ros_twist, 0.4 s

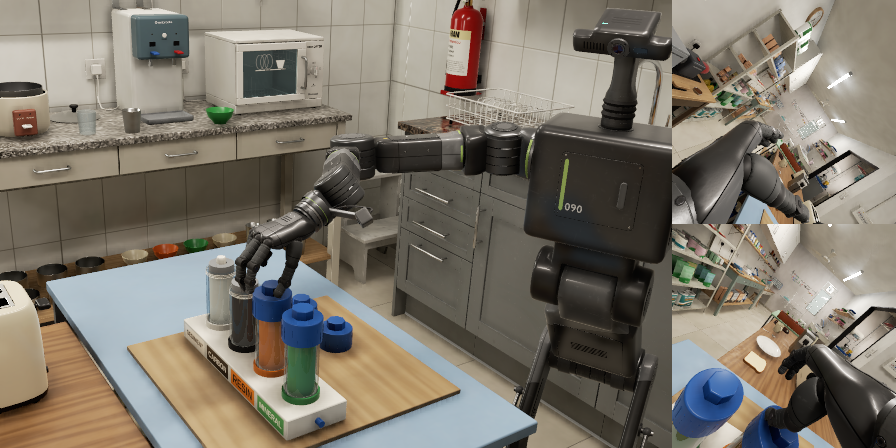R 648 -401 1056, 37 -13 -92, 87 -31 39, 51, tips 17 12 125, 24 78 125, 7 77 125, -10 40 66, -21 39 60. L 516 220 1237, 31 -94 16, -94 -33 -5, 96, tips 15 12 123, 21 -106 124, 4 -106 125, -13 -107 122, -28 -104 102. Base. Camera 1593 293 1610, -81 -47 -35, -52 85 4

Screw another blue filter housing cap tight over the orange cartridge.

right_twist: {linear: {x: -0.003, y: -0.073, z: -0.004}, angular: {x: 0.00, y: 0.02, z: 0.15}}
right_gripper: {position: 0.052}
right_thumb: {thumb_x: -0.001, thumb_y: 0.009, thumb_z: -0.001}
right_index: {index_x: 0.000, index_y: 0.000, index_z: 0.000}
right_middle: {middle_x: 0.000, middle_y: 0.000, middle_z: 0.000}
right_ring: {ring_x: 0.000, ring_y: 0.000, ring_z: 0.000}
right_little: {little_x: 0.000, little_y: 0.000, little_z: 0.000}
left_twist: {linear: {x: 0.004, y: 0.004, z: -0.002}, angular: {x: 0.00, y: 0.00, z: 0.00}}
left_gripper: {position: 0.096}
left_thumb: {thumb_x: 0.000, thumb_y: 0.000, thumb_z: 0.000}
left_index: {index_x: 0.000, index_y: 0.000, index_z: 0.000}
left_middle: {middle_x: 0.000, middle_y: 0.000, middle_z: 0.000}
left_ring: {ring_x: 0.000, ring_y: 0.000, ring_z: 0.000}
left_little: {little_x: 0.000, little_y: 0.000, little_z: 0.000}
cmd_vel: {linear: {x: 0.001, y: 0.001}, angular: {z: 0.006}}
